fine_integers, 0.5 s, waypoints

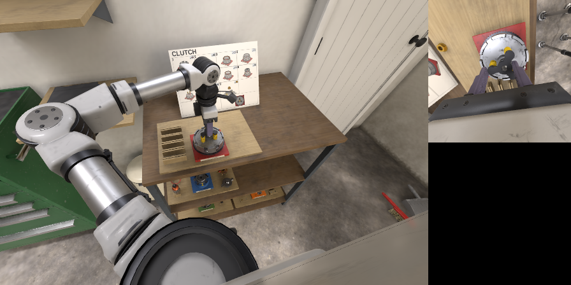R 692 -133 114, 0 0 -100, -100 5 0, 52. Camera 243 -22 582, 61 -18 -77, -29 -96 0
69221,-13320,11426,-21662,22747,59,5225

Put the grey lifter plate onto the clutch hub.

69238,-13322,10626,-21770,22643,56,4225
